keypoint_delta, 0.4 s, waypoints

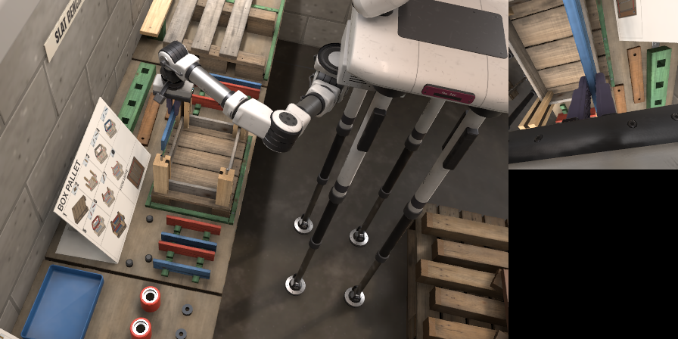R -94 1295 1123, 0 100 0, -99 0 17, 9. Base. Camera 1583, 10 81 58, 99 -12 0

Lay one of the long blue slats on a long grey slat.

R500579500491501501509501498 B500500500
